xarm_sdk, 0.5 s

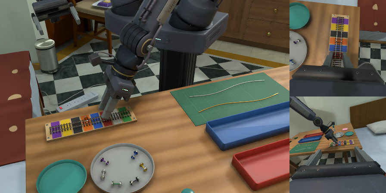R 447 -149 190, 47 83 -28, 84 -52 -13, 110. L 570 122 40, 35 -28 -89, -62 -79 0, 30. Camera 1018 539 523, -68 -43 -59, -54 84 0
right.set_servo_cartesian([446.6, -149.5, 190.2, -155.8, -71.8, 35.1])
right.set_gripper_position(850)
left.set_servo_cartesian([570.0, 122.2, 39.7, -179.9, -26.7, -38.0])
left.set_gripper_position(235)

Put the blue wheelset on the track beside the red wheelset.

right.set_servo_cartesian([446.6, -149.2, 190.2, -156.0, -71.9, 35.3])
left.set_servo_cartesian([592.0, 168.1, 63.6, -180.1, -27.2, -51.0])
